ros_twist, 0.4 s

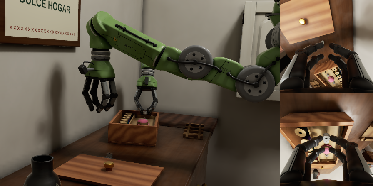R 606 -156 97, -7 33 -94, -98 -22 0, 16, tips 19 -16 147, 18 16 147, -18 14 145, -18 -12 146. L 639 246 169, 0 0 -100, 96 -29 0, 13, tips 18 14 146, 18 -15 146, -18 -15 146, -18 14 147. Base. Camera 213 1164 359, 30 -94 -14, -95 -31 5

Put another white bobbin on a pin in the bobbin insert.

right_twist: {linear: {x: 0.001, y: 0.002, z: -0.029}, angular: {x: 0.00, y: 0.00, z: 0.00}}
right_gripper: {position: 0.001}
right_thumb: {thumb_x: 0.000, thumb_y: 0.000, thumb_z: 0.000}
right_index: {index_x: 0.000, index_y: 0.000, index_z: 0.000}
right_middle: {middle_x: 0.000, middle_y: 0.000, middle_z: 0.000}
right_ring: {ring_x: 0.000, ring_y: 0.000, ring_z: 0.000}
left_twist: {linear: {x: 0.000, y: 0.000, z: 0.000}, angular: {x: 0.00, y: 0.00, z: 0.00}}
left_gripper: {position: 0.012}
left_thumb: {thumb_x: 0.000, thumb_y: 0.000, thumb_z: 0.000}
left_index: {index_x: 0.000, index_y: 0.000, index_z: 0.000}
left_middle: {middle_x: 0.000, middle_y: 0.000, middle_z: 0.000}
left_ring: {ring_x: 0.000, ring_y: 0.000, ring_z: 0.000}
cmd_vel: {linear: {x: 0.000, y: 0.000}, angular: {z: 0.000}}
